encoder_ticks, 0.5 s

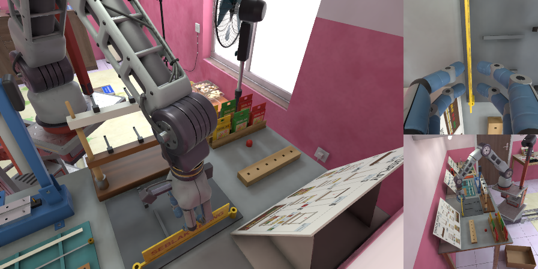R joints 21 39 95 -1 46 -160, 841 -219 122, 1 -2 -100, -76 65 -2, 16, tips 18 -16 147, 18 16 146, -18 16 147, -18 -16 147. Torso joints 415. Base. Camera 946 -459 572, -24 73 -64, 95 32 1
2287,2487,3124,2038,2570,225,16,18,-16,147,18,16,146,-18,16,147,-18,-16,147,415,0,0,2048

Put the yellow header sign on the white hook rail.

2295,2505,3116,2047,2563,203,16,18,-16,146,18,17,146,-18,16,146,-18,-16,146,415,0,0,2048
